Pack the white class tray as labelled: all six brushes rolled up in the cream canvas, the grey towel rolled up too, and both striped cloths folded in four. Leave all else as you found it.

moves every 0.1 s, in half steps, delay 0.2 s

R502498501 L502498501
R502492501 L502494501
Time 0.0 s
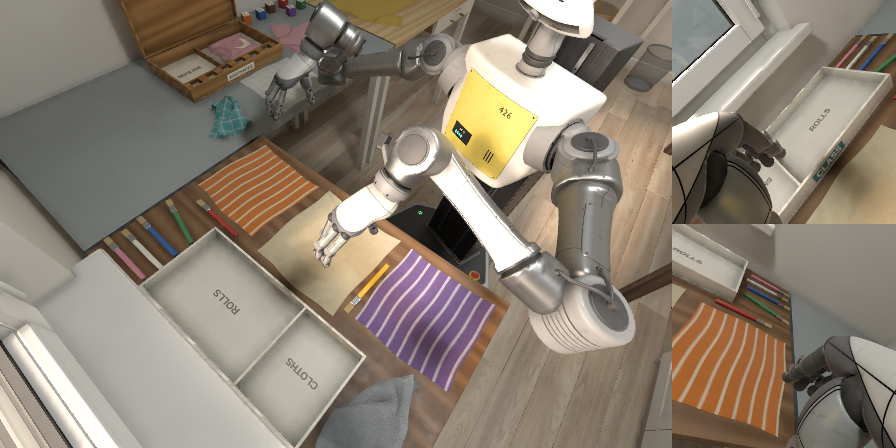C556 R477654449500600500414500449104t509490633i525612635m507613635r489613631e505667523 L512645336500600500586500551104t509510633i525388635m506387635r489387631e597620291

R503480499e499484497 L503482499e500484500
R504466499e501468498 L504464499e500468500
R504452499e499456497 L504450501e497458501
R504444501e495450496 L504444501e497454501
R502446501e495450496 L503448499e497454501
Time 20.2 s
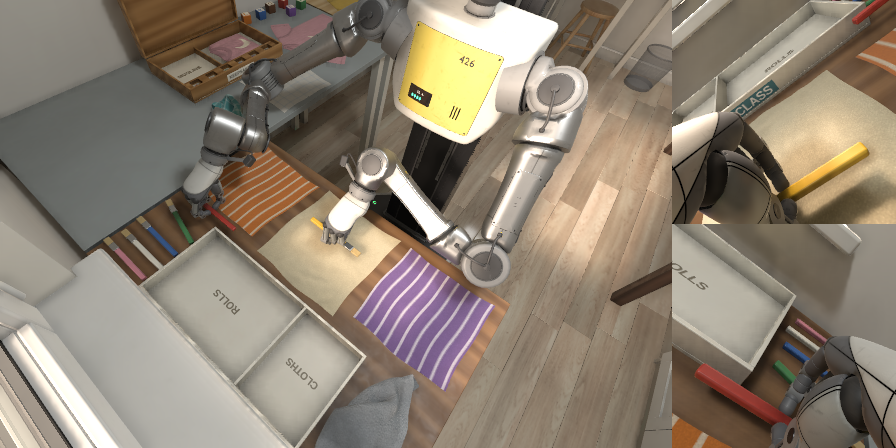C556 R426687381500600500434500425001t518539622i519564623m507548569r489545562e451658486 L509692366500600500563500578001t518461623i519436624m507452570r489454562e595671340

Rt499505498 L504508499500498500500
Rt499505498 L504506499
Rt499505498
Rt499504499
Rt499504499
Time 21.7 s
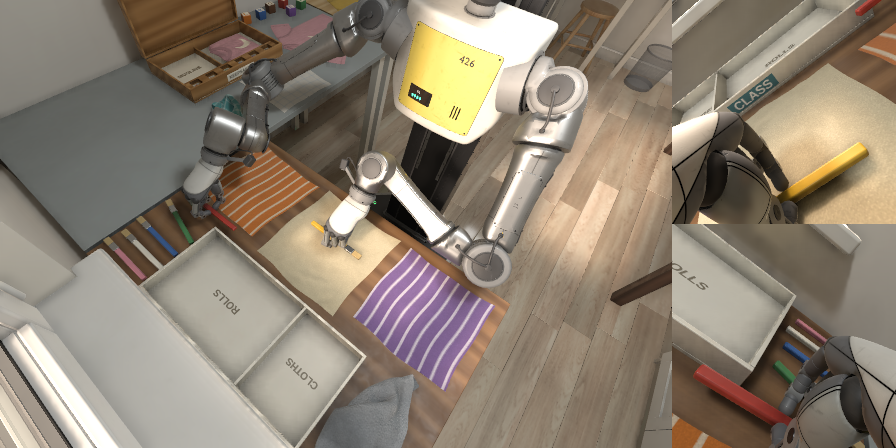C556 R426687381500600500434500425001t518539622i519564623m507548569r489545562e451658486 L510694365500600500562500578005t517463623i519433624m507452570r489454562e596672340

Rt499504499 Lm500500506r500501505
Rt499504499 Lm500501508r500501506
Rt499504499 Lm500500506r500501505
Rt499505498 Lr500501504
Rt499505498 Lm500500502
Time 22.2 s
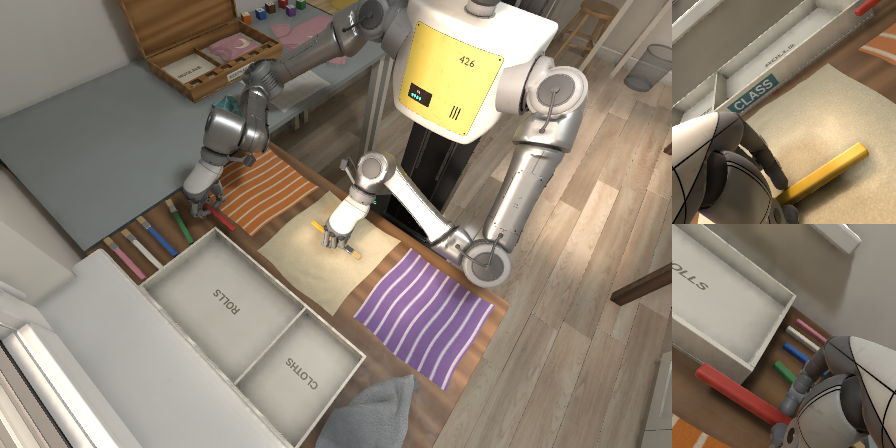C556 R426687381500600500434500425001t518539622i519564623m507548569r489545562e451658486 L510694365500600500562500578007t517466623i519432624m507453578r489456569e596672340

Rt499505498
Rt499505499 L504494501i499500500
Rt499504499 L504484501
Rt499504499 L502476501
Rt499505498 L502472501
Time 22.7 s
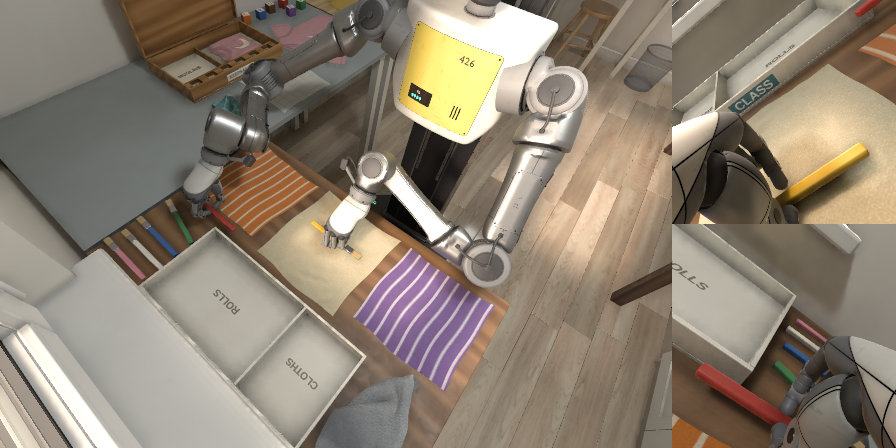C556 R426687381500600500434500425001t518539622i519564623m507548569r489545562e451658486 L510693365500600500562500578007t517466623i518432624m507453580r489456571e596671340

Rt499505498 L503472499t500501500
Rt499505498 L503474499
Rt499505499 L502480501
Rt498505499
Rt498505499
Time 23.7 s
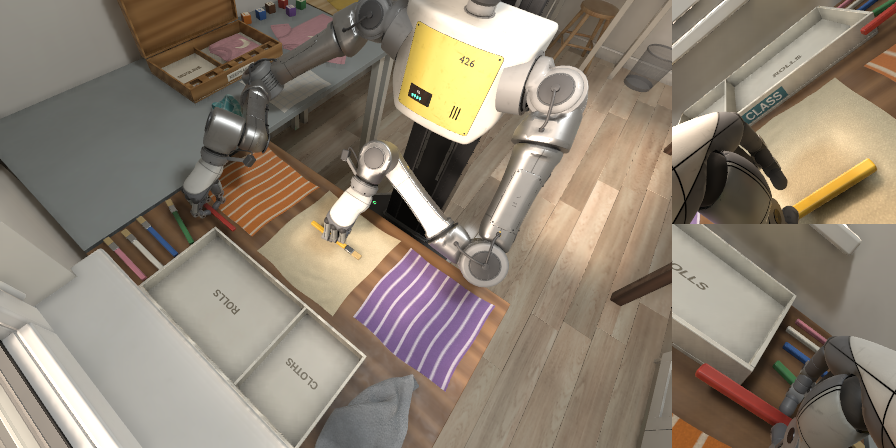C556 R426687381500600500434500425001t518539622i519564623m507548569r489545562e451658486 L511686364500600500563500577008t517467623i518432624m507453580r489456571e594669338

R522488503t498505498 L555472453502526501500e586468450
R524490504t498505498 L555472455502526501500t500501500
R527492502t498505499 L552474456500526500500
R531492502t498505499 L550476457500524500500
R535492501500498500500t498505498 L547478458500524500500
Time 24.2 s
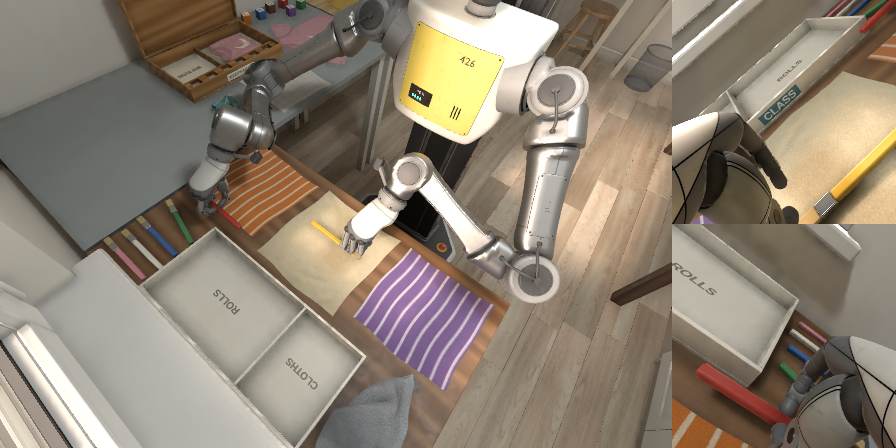C556 R431685382500600500434500425001t518539622i519564623m507548569r489545562e452658486 L524679352500600500580500560009t517468623i518431624m507453580r489456571e616660326

R535494501t498505498 L544478462500524500500
R538494500t498505498 L543480464500522500500
R540496500t498505498 L540482467500520500500
R540496500t498505498 L537484470499520502500
R544498500t498505498 L535488471500520500500
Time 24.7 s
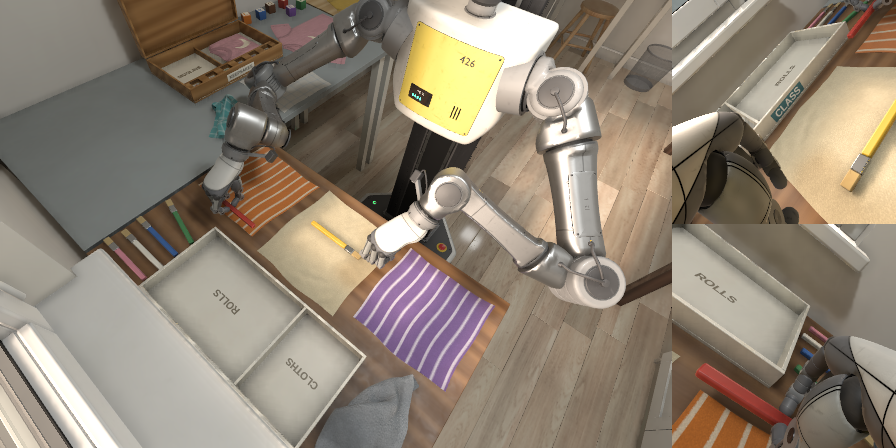C556 R441683381500600500435500424001t518539622i519564623m507548569r489545562e453661485 L536673342500600500591500541010t517468623i518431624m507453580r489456571e638649320

R551498500t498505499e506510487 L534488473502520501500e559450492
R560498496t498505499e507512483 L531488474502520501500
R570498493t498505498 L531488474500522500500
R578500492500498500500t498505498 L533490477500522500500
R585500490t498505498 L533490477500520500500
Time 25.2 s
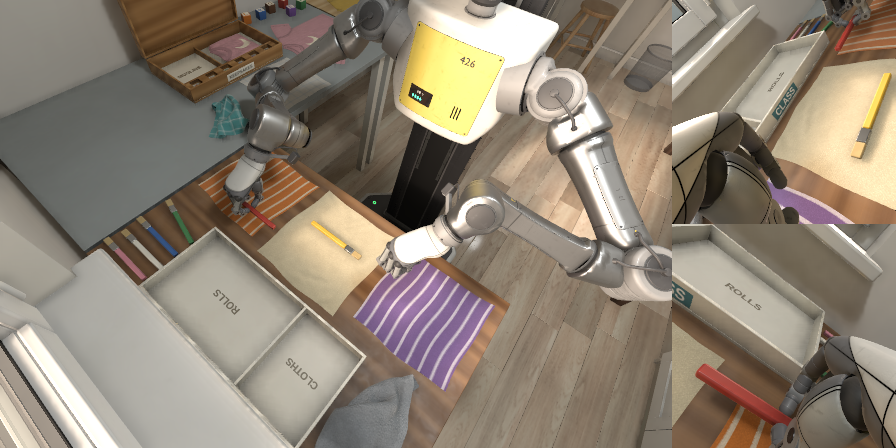C556 R456683380500600500435500424001t518539623i519564623m507548569r489545562e456664481 L545670334500600500597500522010t517468623i518431624m507453580r489456571e654636319

R592500490t498505498 L531490476500520500500
R594500488t498505498 L528492478500520500500
R593502486501498498500t498505498 L525492481500520500500
R591502485t498505499e529522444 L522492484500518500500
R586502488t498505499 L519492485500514500500
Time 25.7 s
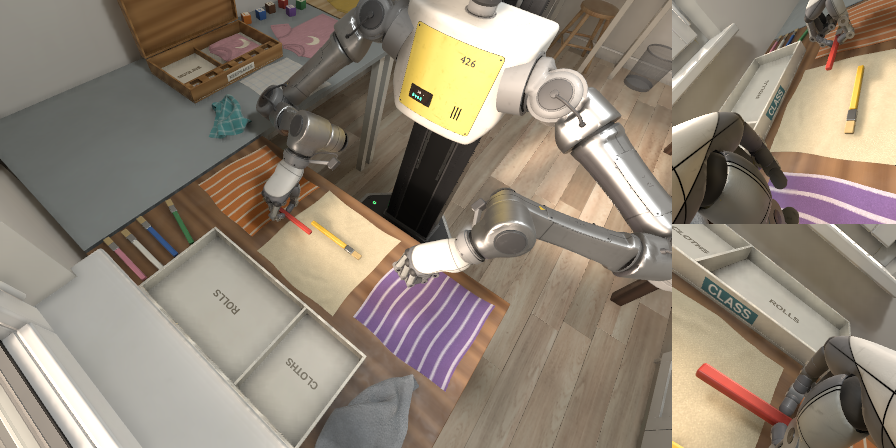C556 R480684377500600500436499424001t518539622i519564623m507548569r489545562e464672469 L553668328500600500600500503010t517468623i518431624m507453580r489456571e666624320

R581500490t498505498 L516494488500512500500
R572500492t498505498 L513496492500510500500
R561502492t498505498 L508496496500506500500
R551504493t498505498 L504496499
R541506496t498505498
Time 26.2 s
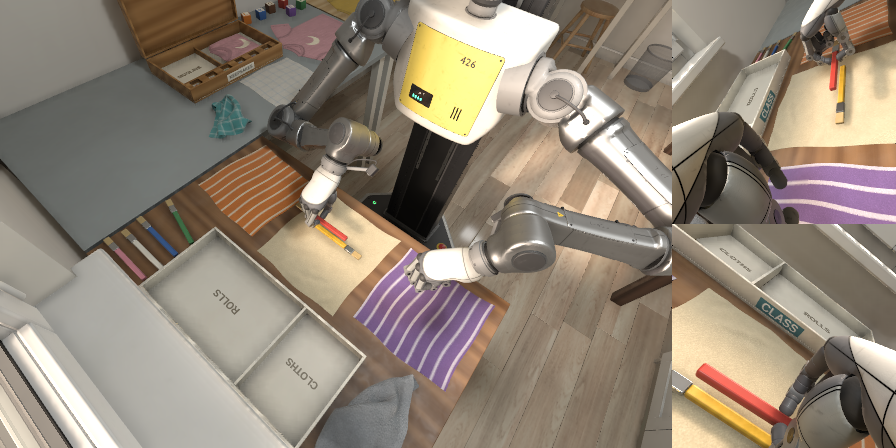C556 R501684374500600500436500423001t518539622i519564623m507548569r489545562e473678456 L557667324500600500600500492010t517468623i518431624m507453580r489456571e670618321

R537510497t498505498
R532514498t498505499
R528518498t498505499e511504493
R523520499t498505498
R515514500t498505498
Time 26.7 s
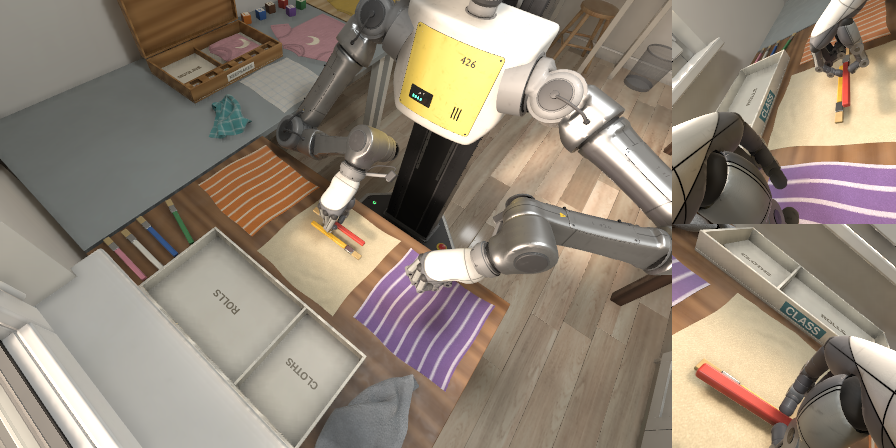C556 R511688372500600500436500423001t518539623i519564623m507548569r489545562e479680452 L557667324500600500600500492010t517468623i518431624m507453580r489456571e670618321

R506506502t498505498
Rt498505498
Rt498505498 L499498502500502500500
Rt498505498
Rt498505499 L499498502500500500500
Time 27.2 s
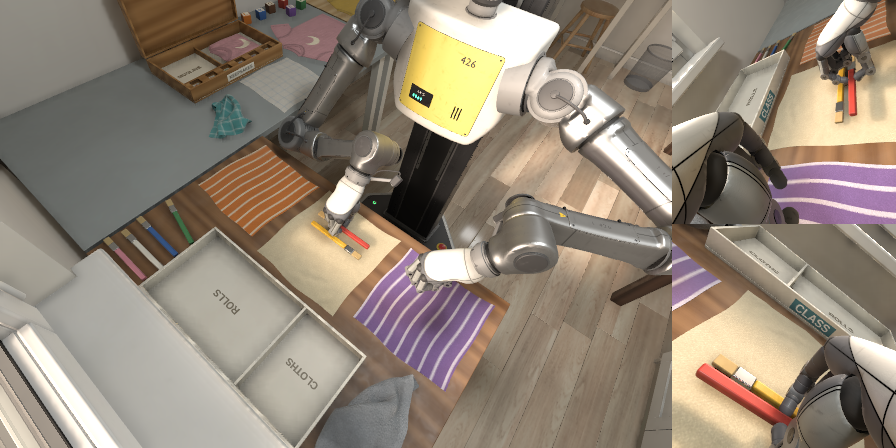C556 R513690372500600500436500423001t518539622i519564623m507548569r489545562e480681452 L557667324500600500600500492010t517468623i518431624m507453580r489456571e670618321

Rt498505499
Rt498505498
Rt498505498
Rt498505498
Rt498505498
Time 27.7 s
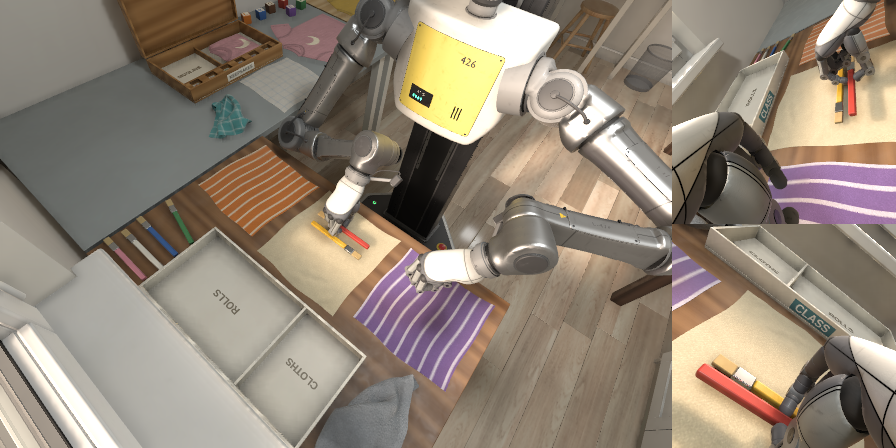C556 R513690372500600500436500423001t518539622i519564623m507548569r489545562e480681452 L557667324500600500600500492010t517468623i518431624m507453580r489456571e670618321

Rt498505498
Rt498505498
R499500504t498505499
R496502501t498505499
R495502496t498505498
R493504496500502500500t498505498
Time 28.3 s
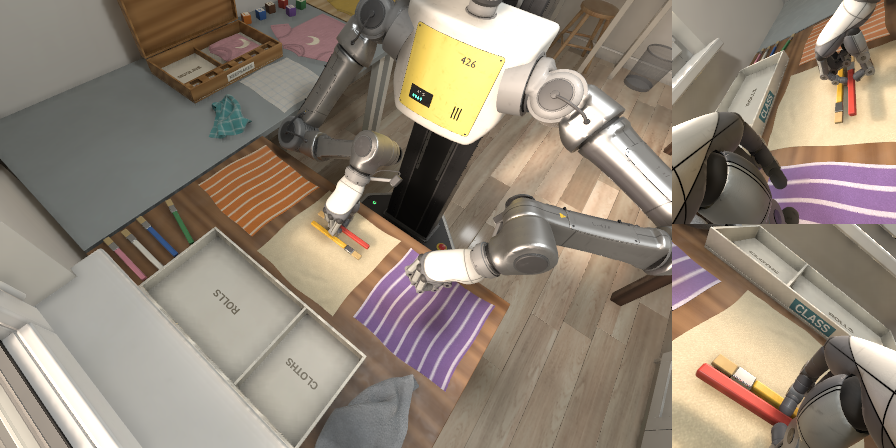C556 R513690372500600500436500423001t518539622i519564623m507548569r489545562e480681452 L557667324500600500600500492010t517468623i518431624m507453580r489456571e670618321

R491504495t498505498
R491504495500502500500t498505498
R493502496t498505498
R496502499t498505498
Rt498505499
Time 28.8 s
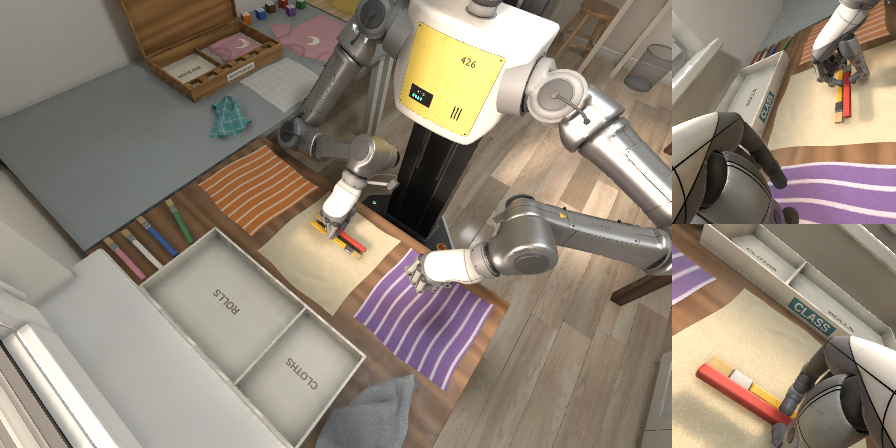C556 R511692370500600500435501424001t518539622i519564623m507548569r489545562e479681452 L557667324500600500600500492010t517468623i518431624m507453580r489456571e670618321

Rt498505499
Rt498505499
Rt499504499i501496499
Rt499501499i500499499
Rt500499500i500501500
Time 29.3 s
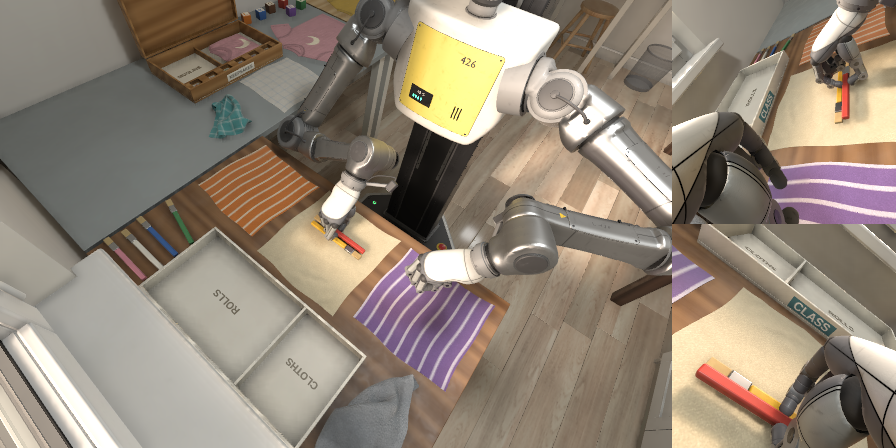C556 R510692370500600500435500424001t518539623i519564623m507548569r489545562e479681452 L557667324500600500600500492010t517468623i518431624m507453580r489456571e670618321

hold
Rt500499500i500501500
Rt500499500i500501500
Rt500497500i500503500
Rt499496500i499503500m500500501
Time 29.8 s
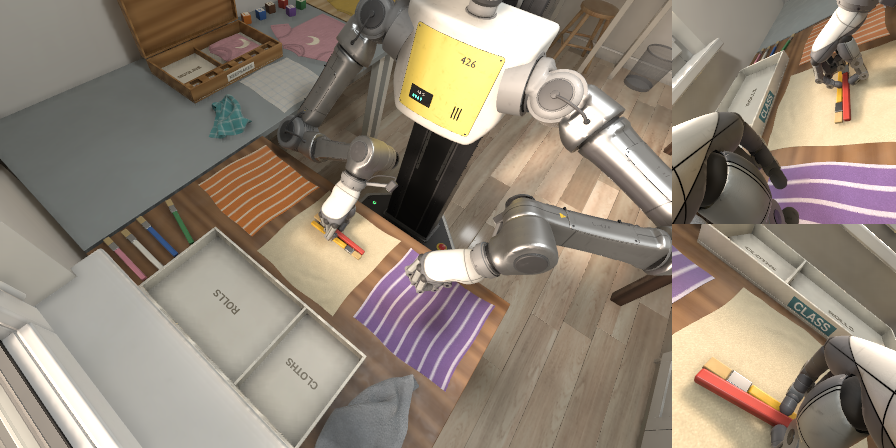C556 R510692370500600500435500424003t517537623i519566623m507548569r489545562e479681452 L557667324500600500600500492010t517468623i518431624m507453580r489456571e670618321

Rm500499505r500499504
Rm500499506r500499506
Rm500499505r500499505
hold
hold
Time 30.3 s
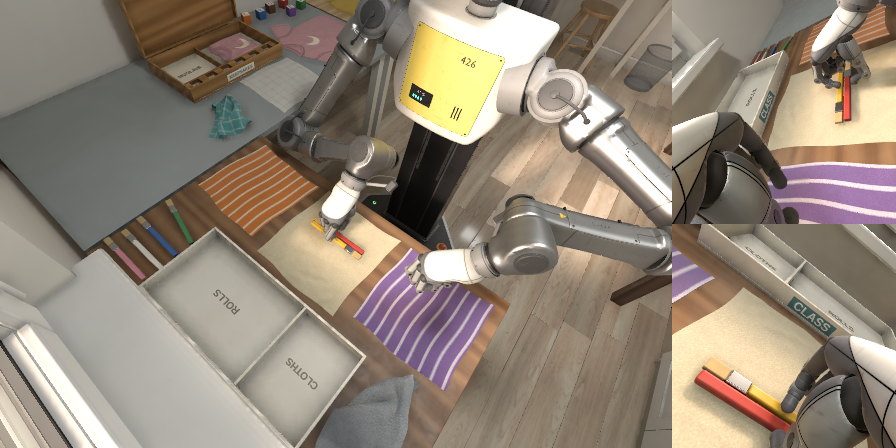C556 R510692370500600500435500424008t517533623i518569624m507547575r489544566e479681452 L557667324500600500600500492010t517468623i518431624m507453580r489456571e670618321

R499488502t500499500
R499476504500502500500
R496472505m500500502r500500502
R494474504i500501500r500500503e487486487
R493478502m500500502e461464483
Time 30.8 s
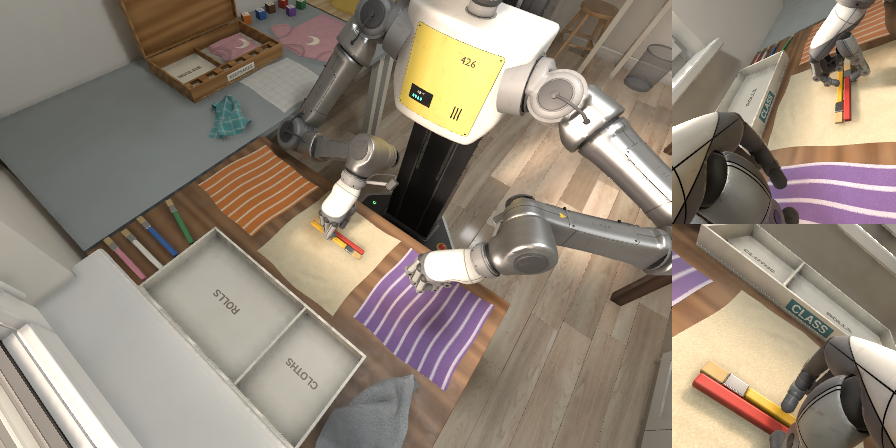C556 R510689370500600500434501425009t517532623i518569624m507547576r489544568e479680450 L557667324500600500600500492010t517468623i518431624m507453580r489456571e670618321

R491480503500502500500m500500502e440446485
R483482507m500500502r500500501e451456495
R474486510500502500500e472478508
R462486513500502500500e477488520 L501498504
R451486516500504500500e474486529
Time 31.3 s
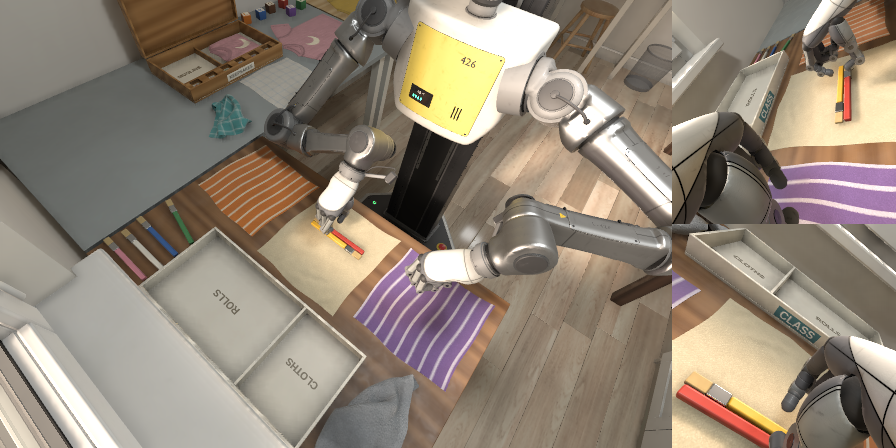C556 R507684371500600500433500426010t517532623i518570624m507546579r489544571e469671449 L557667324500600500600500492010t517468623i518431624m507453580r489456571e670618321

R439488518e468482540
R429488519500504500500e463480549
R419488522e461478555
R413488522499504502500e462476559
R407490522499504502500e465472562
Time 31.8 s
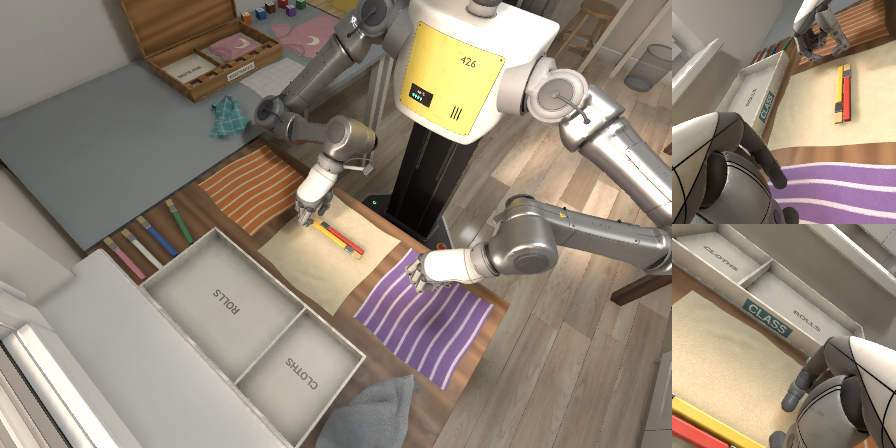C556 R491681375500600500431501428010t517532623i518570624m507546580r489544571e460666460 L557667324500600500600500492010t517468623i518431624m507453580r489456571e670618321

R402490523500506500500e466470565
R400490524498506499500e469468564
R400492522e472468560
R399492520499504502500e477468551
R400492518499506502500e482468543
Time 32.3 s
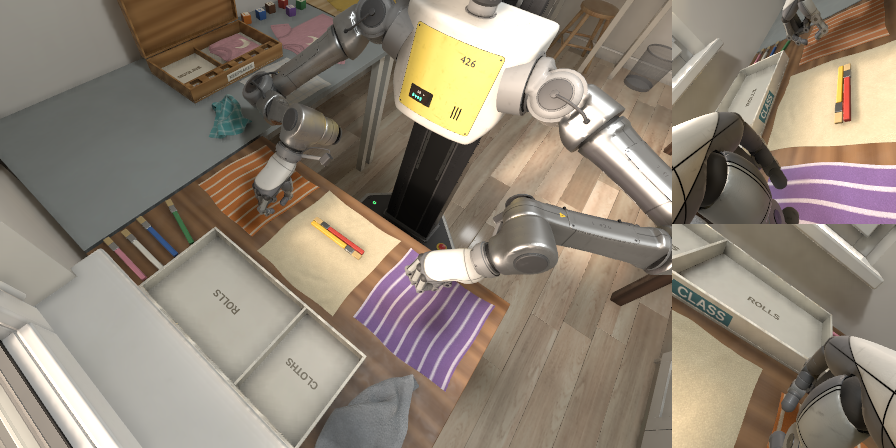C556 R465679380501600500428501430010t517532623i518570624m507546580r489544571e451658477 L557667324500600500600500492010t517468623i518431624m507453580r489456571e670618321

R405494515499506502500e485472535
R410494513499506502500e487476527
R415494508498506499500e490478518
R421496504498506499500
R423500498499506502500
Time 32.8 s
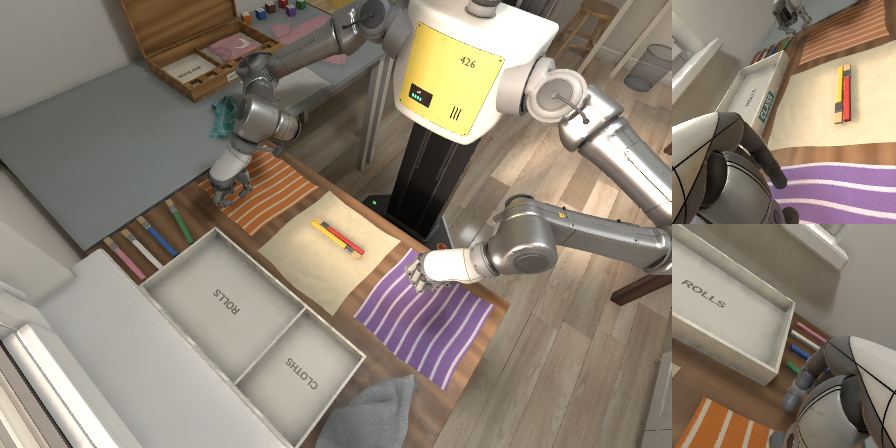C556 R438677384500600501425501434010t517532623i518570624m507546580r489544571e447650486 L557667324500600500600500492010t517468623i518431624m507453580r489456571e670617321

R423504490499506502500
R421508485499506502500
R420510482499506502500
R424514482499506502500
R434516483499506502500
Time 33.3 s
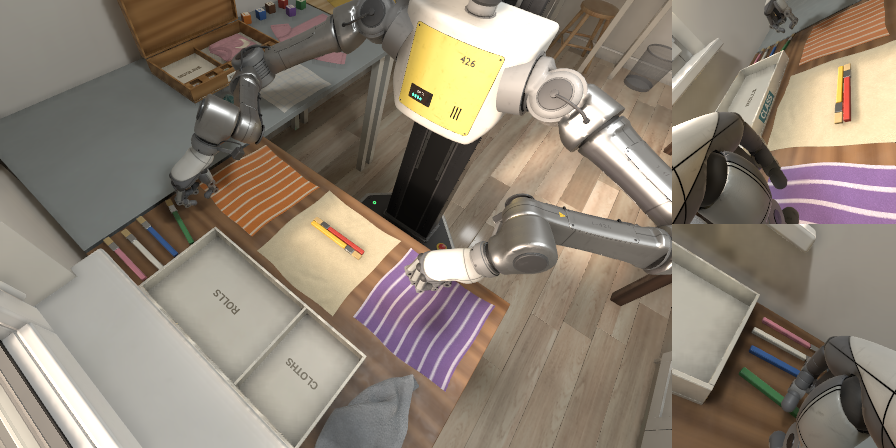C556 R416679381501600501421501438010t517532623i518570624m507546580r489544571e445647483 L557667324500600500600500492010t517468623i518431624m507453580r489456571e670617321

R452518487
R470518490497504503500
R485518495
R496520499499500502500
R502522501
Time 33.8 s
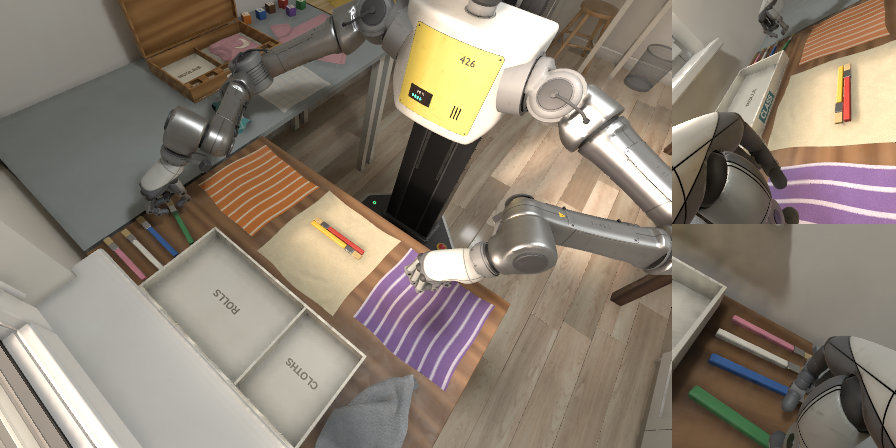C556 R402684377500600500419500442010t517532623i518570624m507546580r489544571e445647478 L557667324500600500600500492010t517468623i518431624m507453580r489456571e670617321

R504522501
R502524501
R501524503
R501516503
hold
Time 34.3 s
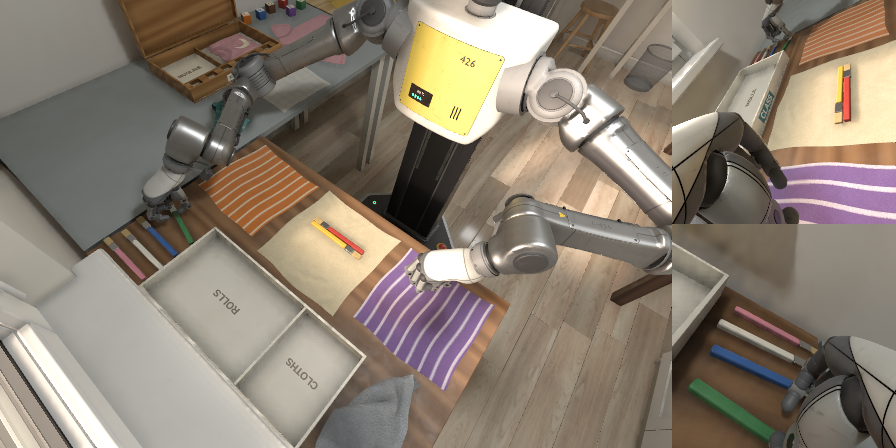C556 R402690377500600500419500441010t517532623i518570624m507546580r489544571e447650478 L557667324500600500600500492010t517468623i518431624m507453580r489456571e670617321

hold
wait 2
R501502503
R501506503
R502508501e499500496
R502508501i500499500e497498495
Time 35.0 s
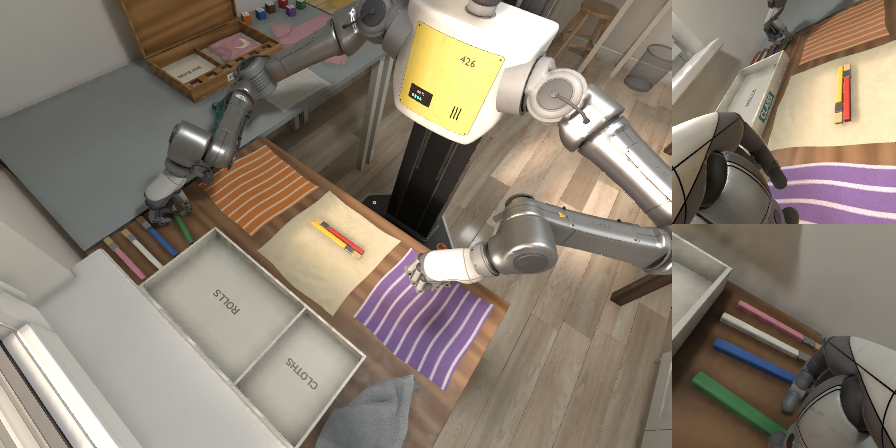C556 R402692377500600500419500441010t517532623i518570624m507546580r489544571e447651478 L557667324500600500600500492010t517468623i518431624m507453580r489456571e670617321

R501508503
R501508503
hold
hold
hold
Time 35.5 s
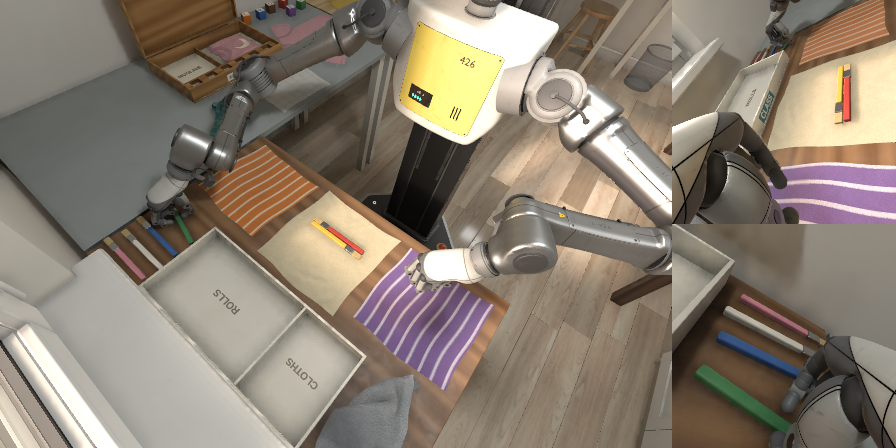C556 R402695377500600500419500441009t517532623i518569624m507546580r489544571e447651478 L557667324500600500600500492010t517468623i518431624m507453580r489456571e670617321

hold
hold
R502500501
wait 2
Rt500503499i500499500
Rt501506499i500495500
Rt501505500
Rt501504500i501496500
Rt501504500i501496500
Rt500501500i500500501
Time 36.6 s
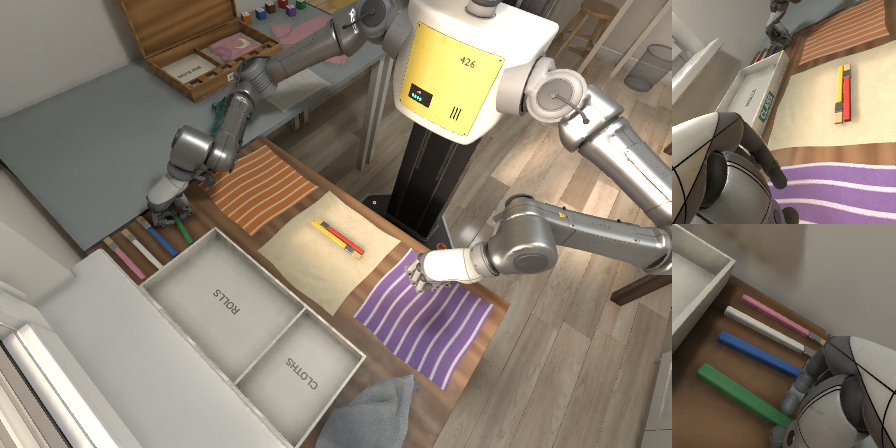C556 R402695377500600500419500441001t518538622i519565624m507546580r489544571e447651478 L557667324500600500600500492010t517468623i518431624m507453580r489456571e670617321

Rt500502499i500498499r500500499
Rt500504498i500496498m500500497r500500497
hold
Rt500505499m500500496r500500497
Rt500504499i501496499m500500497r500500497
Rt500504499m500500497r500500497
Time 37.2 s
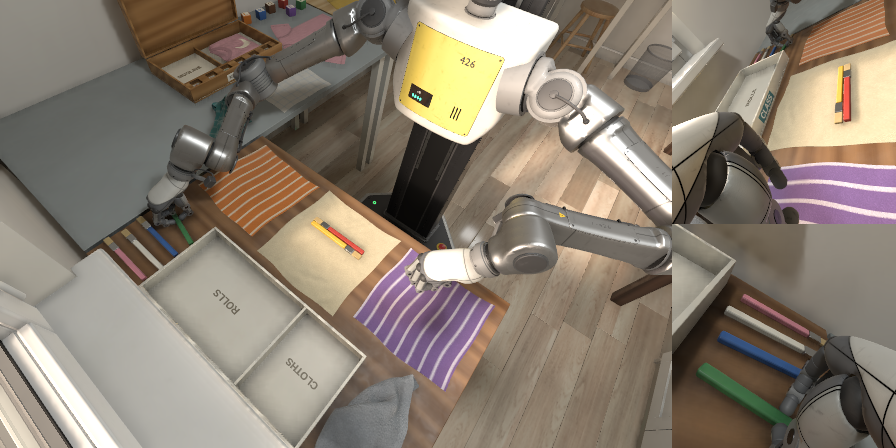C556 R402695377500600500419500441000t518539622i519564623m507547576r489544568e447651478 L557667324500600500600500492010t517468623i518431624m507453580r489456571e670617321

Rt500504499m500500497r500500497
R502498501
R502492501t500504499m500500497r500501497
R502486501
R501480503
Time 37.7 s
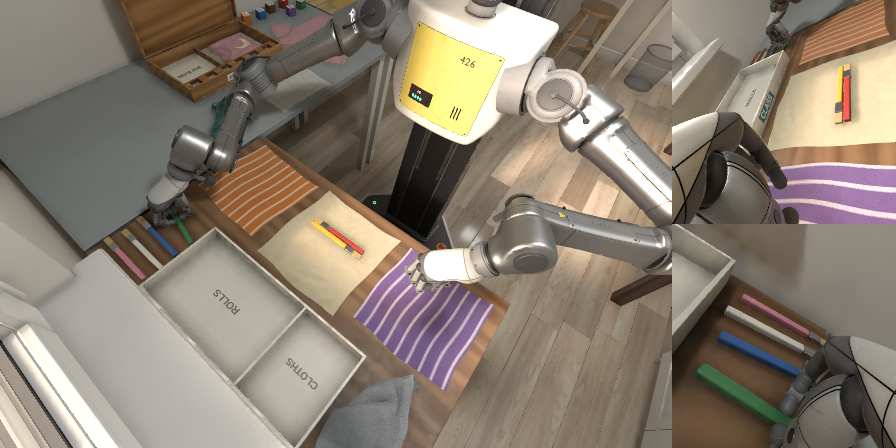C556 R402695377500600500419500441000t518539622i519564624m507547572r489544563e447651478 L557667324500600500600500492010t517468623i518431624m507453580r489456571e670617321

R501478503t500504499m500501499r500501499
R499476502
R501474503
R508470507500498500500
R517466512500494500500
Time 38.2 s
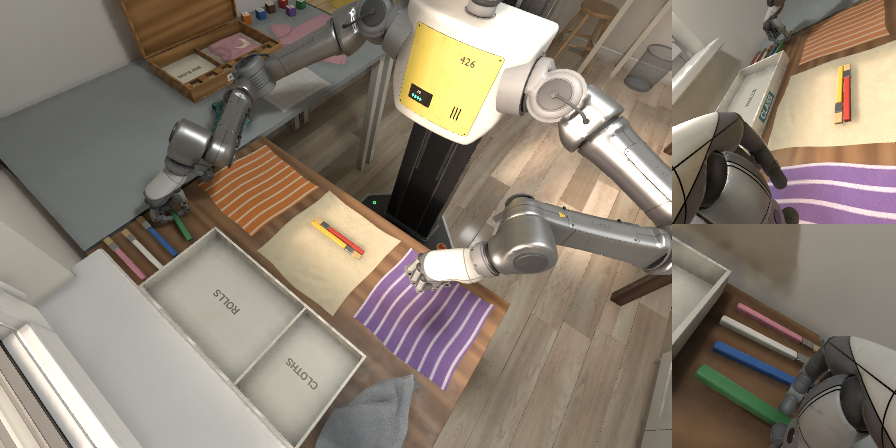C556 R402689377500600500419500441001t518539622i519564624m507548570r489546562e446649478 L557667324500600500600500492010t517468623i518431624m507453580r489456571e670617321

R527462519500492500500
R536460524501488498500
R542468526501488498500
R543476524500490500500
R546488519500492500500
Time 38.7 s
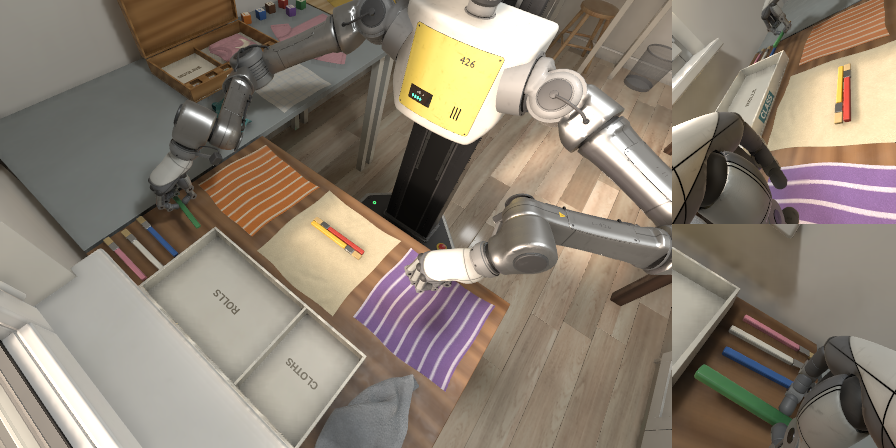C556 R410680382500600500424500435001t518539622i519564624m507548570r489546561e445646486 L557667324500600500600500492010t517468623i518431624m507453580r489456571e670617321

R553496513501492498500
R561500505501494498500
R570500499501494498500
R578500492e506514489
R587500486500496500500e507516479
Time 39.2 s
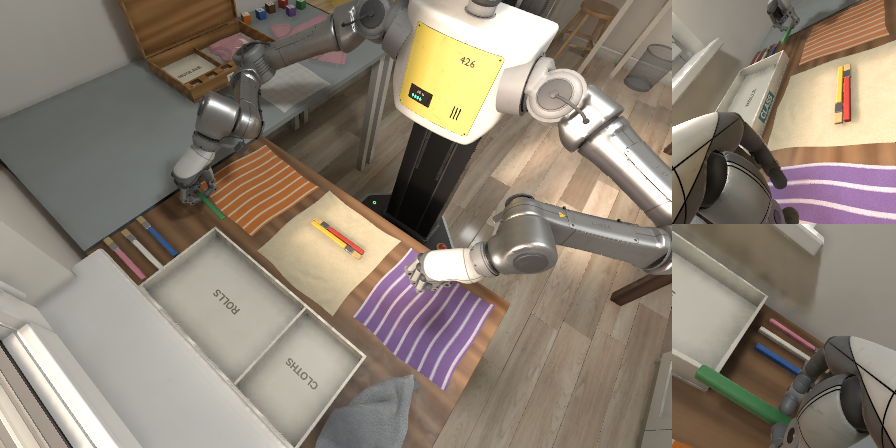C556 R425679385500600500429500430001t518539622i519564624m507548570r489546561e446648490 L557667324500600500600500492010t517468623i518431624m507453580r489456571e670617321

R594502482500494500500
R597502481501494498500
R600502478501496498500
R601502474501496498500
R601504474502496501500
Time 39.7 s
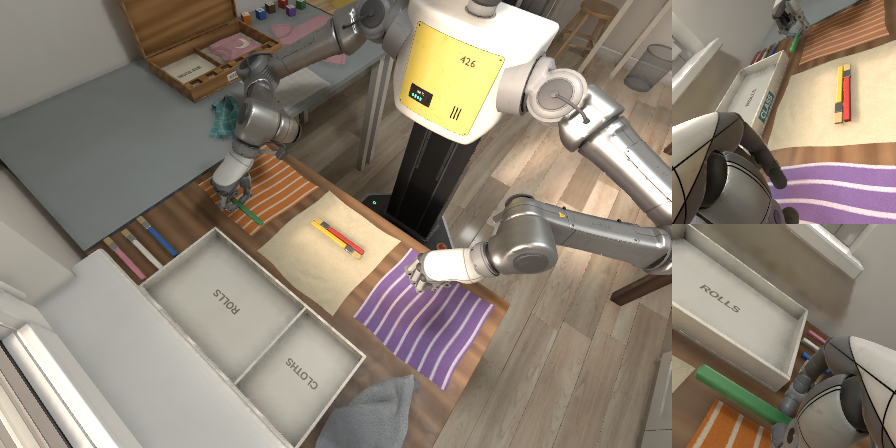C556 R450679380500600500432500427001t518539622i519564624m507548570r489546561e449654482 L557667324500600500600500492010t517468623i518431624m507453580r489456571e670617321

R600504476502496501500
R598504475501496498500e523526436
R594504476e525522437
R589504478500498500500
R582506480500498500500
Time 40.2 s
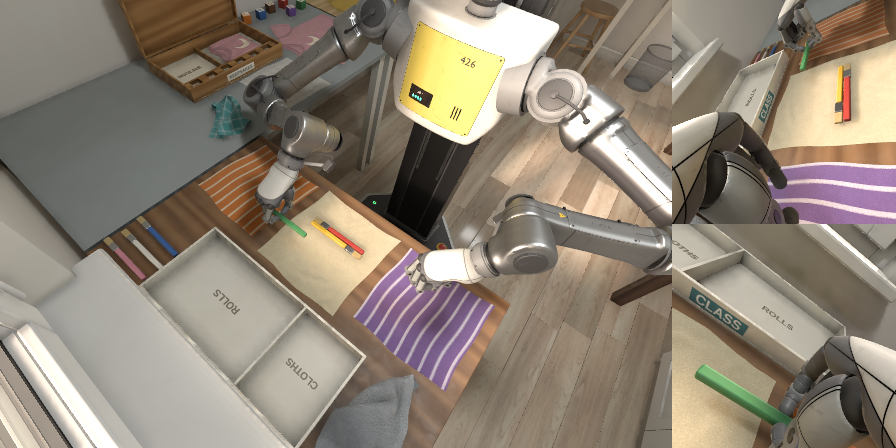C556 R477681372500600500434500425001t518539622i519564624m507548570r489546561e456662465 L557667324500600500600500492010t517468623i518431624m507453580r489456571e670618321

R572506485
R564506489
R559510492
R556514495
R551518498e524514476
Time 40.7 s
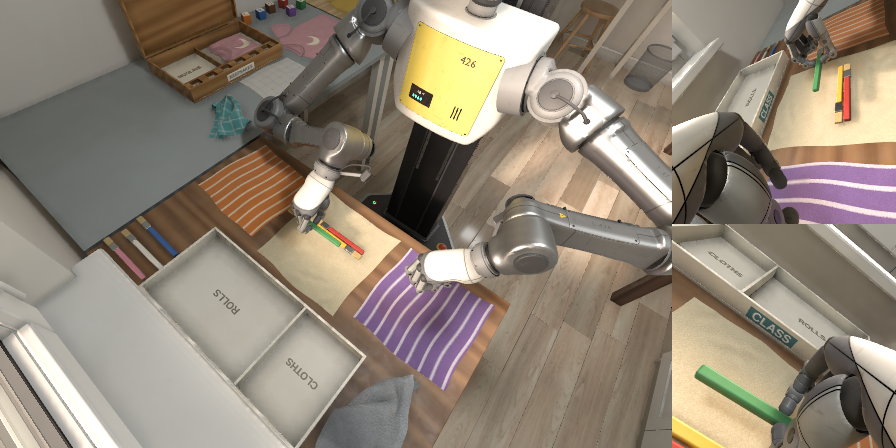C556 R497683368500600500434500424001t518539622i519564624m507548570r489546561e465668452 L557667324500600500600500492010t517468623i518431624m507453580r489456571e670617321

R547520498e521512481
R536520499
R523516501
R512512502
R504510501
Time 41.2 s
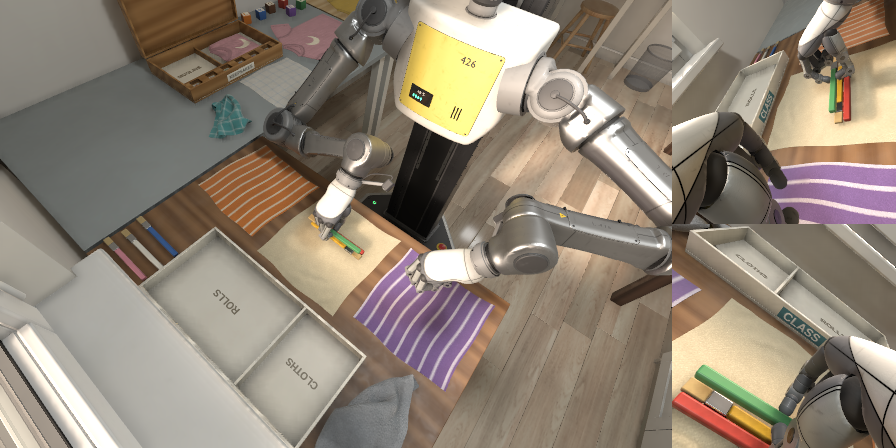C556 R508688367500600500434500424001t518539622i519564624m507548570r489546561e471672448 L557667324500600500600500492010t517468623i518431624m507453580r489456571e670617321

R499506502
R499504504
hold
R499498502
hold
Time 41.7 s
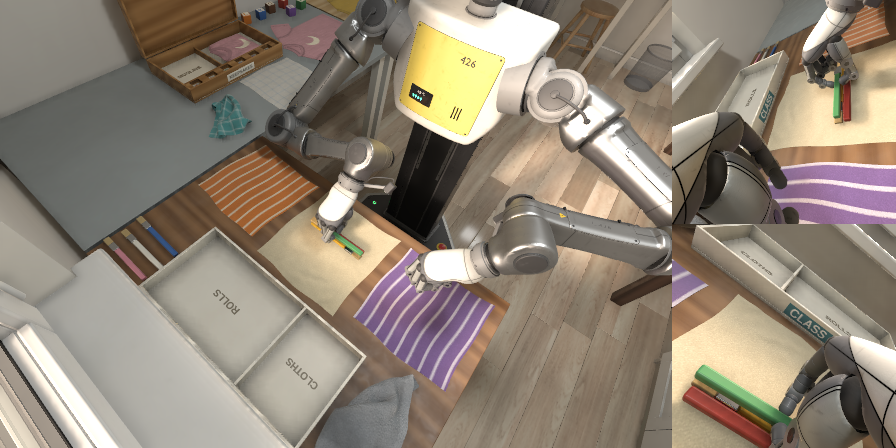C556 R508690367500600500435500424001t518539622i519564624m507548570r489546561e471673448 L557667324500600500600500492010t517468623i518431624m507453580r489456571e670618321

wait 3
R499498504
hold
hold
R499498502
hold
hold
R499502504
R498506506500502500500
R498508506500504500500
